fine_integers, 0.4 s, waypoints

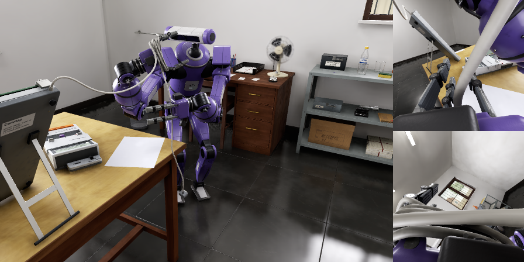R 650 -203 1224, 6 92 38, 23 36 -91, 103. L 681 -346 965, 19 -98 -6, -98 -19 5, 32. Camera 1815 -474 1376, -88 26 -40, 28 96 1
65010,-20322,122350,-11822,-825,-2383,10338,68100,-34592,96494,14218,-11125,12770,3201

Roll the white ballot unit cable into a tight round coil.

64994,-20301,122391,-11863,-817,-2378,10376,68037,-34207,96349,14371,-11261,12678,3200
